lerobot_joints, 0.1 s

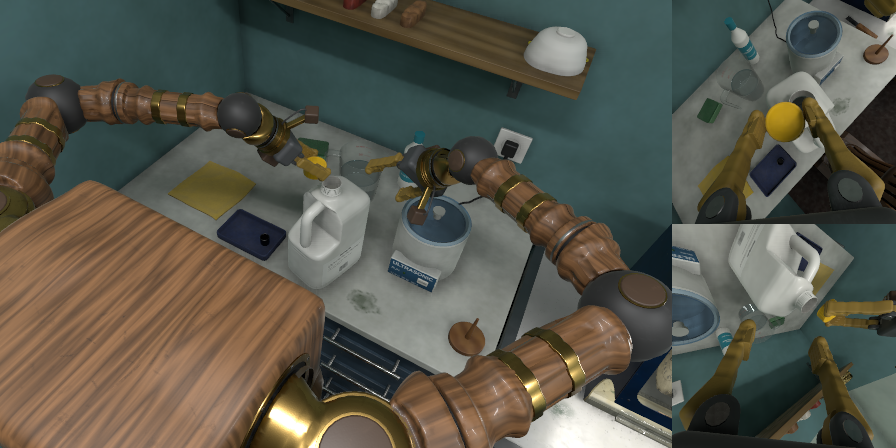R joints 100 40 77 96 -68 -41 41, 552 -63 335, 24 65 -72, -19 76 62, 68. L joints 82 44 96 113 57 57 42, 547 92 306, 56 -40 -72, -57 -82 0, 46. Torso joints 615. Camera -82 -253 938, 60 27 -75, 48 -87 7
{"right_j1.pos": 99.9, "right_j2.pos": 40.0, "right_j3.pos": 77.3, "right_j4.pos": 95.8, "right_j5.pos": -68.1, "right_j6.pos": -40.7, "right_j7.pos": 41.0, "right_grip.pos": 68, "left_j1.pos": 81.6, "left_j2.pos": 43.8, "left_j3.pos": 96.1, "left_j4.pos": 113.0, "left_j5.pos": 56.6, "left_j6.pos": 57.0, "left_j7.pos": 41.6, "left_grip.pos": 46, "t1.pos": 614.9}

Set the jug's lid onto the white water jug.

{"right_j1.pos": 99.9, "right_j2.pos": 39.9, "right_j3.pos": 77.3, "right_j4.pos": 95.9, "right_j5.pos": -68.2, "right_j6.pos": -40.7, "right_j7.pos": 41.1, "right_grip.pos": 68, "left_j1.pos": 81.9, "left_j2.pos": 38.8, "left_j3.pos": 95.6, "left_j4.pos": 110.2, "left_j5.pos": 55.5, "left_j6.pos": 57.7, "left_j7.pos": 43.7, "left_grip.pos": 37, "t1.pos": 614.9}
